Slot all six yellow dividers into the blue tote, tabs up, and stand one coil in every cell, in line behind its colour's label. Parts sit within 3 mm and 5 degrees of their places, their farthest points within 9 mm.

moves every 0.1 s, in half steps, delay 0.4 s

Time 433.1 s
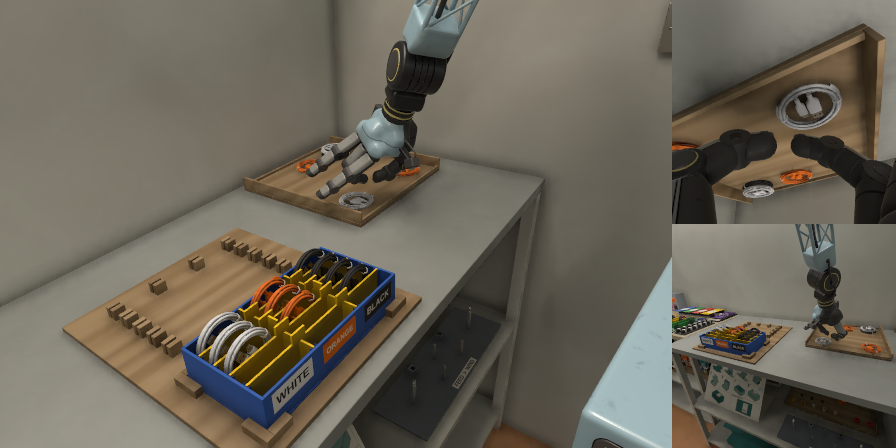C529 R506609483472590534410487459012t500481658i530623658m500517660r470624657e561450406

R502514501
Rm500501501
hold
Rm500502503
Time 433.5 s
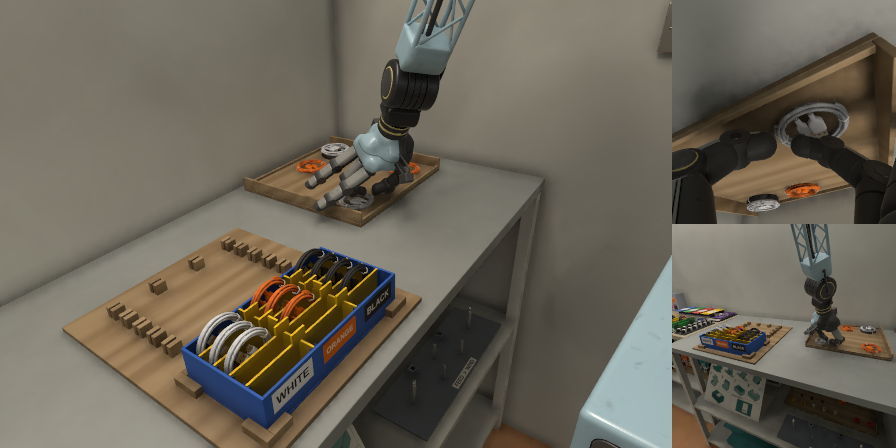C529 R506616482474590535408488463012t500481658i530623658m500516659r470624657e557454409

hold
Rm500502504
Rt500503500m500499502
Rt500505500m500497502
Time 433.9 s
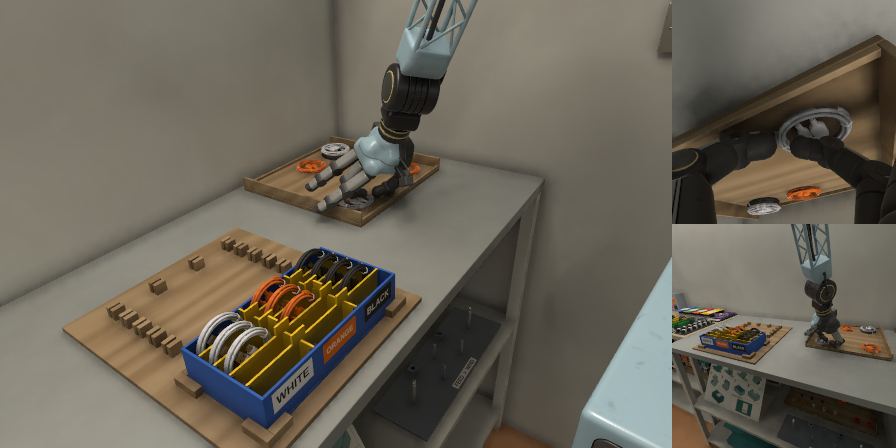C529 R506616483474590535408487463012t500481658i530623658m500516658r470624657e557455409

hold
Rt500499500m500497502
Rt500499500m500497502
Rm500497502
Rm500497502
Rm500497502
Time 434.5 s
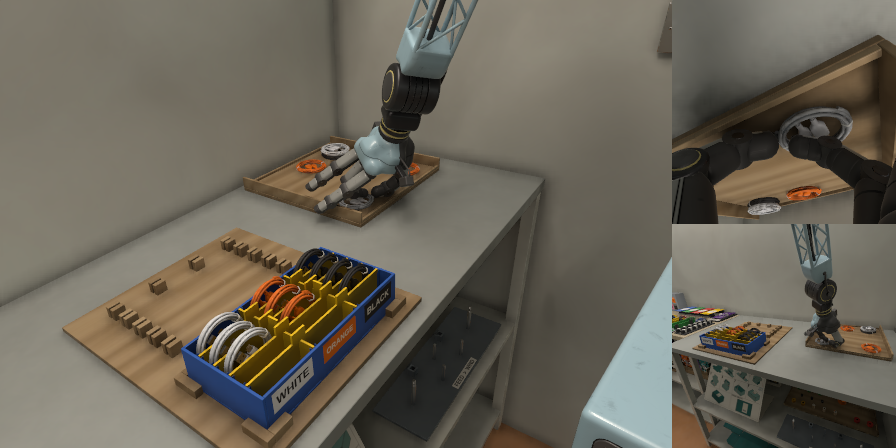C529 R506616483474590535408487463007t500483658i530623658m500514658r470624657e557455409

Rt500501499i500501499m500501501
R503508499501500498500t500504498i500499500m500497499r500498502
Rt500507496i500496503m500493496r500494505
Rt500508496i500493506m500490496r500493506
R501502498i500491507r500492506
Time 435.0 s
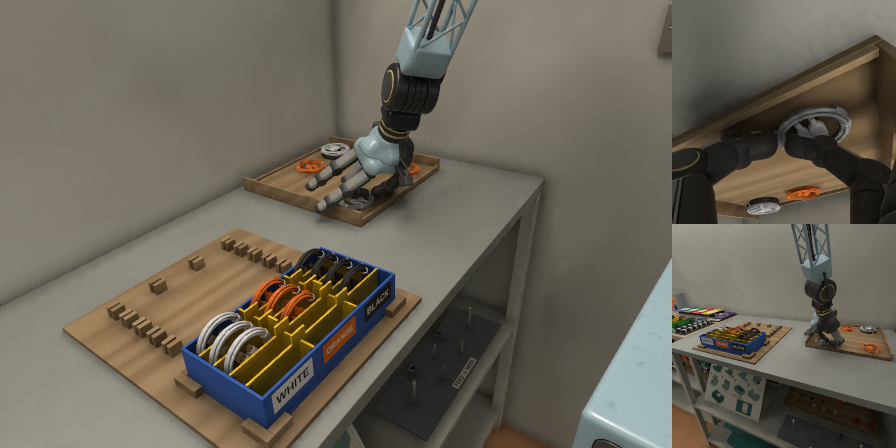C529 R505616482474590535408487463006t500482658i530623658m500510659r470624657e557454409

R501494498i500490507r500492506
R502482494494504501500i500491506r500492506
R504468488484510501500t500509495i500492506m500489494r500492505
R502458480473514503500i500492505r500492505e490472469
